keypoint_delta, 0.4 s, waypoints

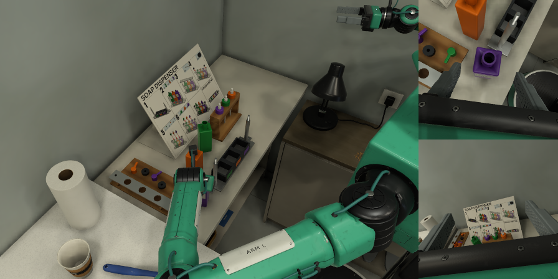R 450 605 1134, -96 7 27, 28 22 93, 110. L -23 970 703, 11 81 57, 98 1 -19, 82. Base. Camera 1136, 1 74 68, 100 -1 0

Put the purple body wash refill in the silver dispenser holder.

R500500501500501499499501499 L505557535500500498500501499 B500500500
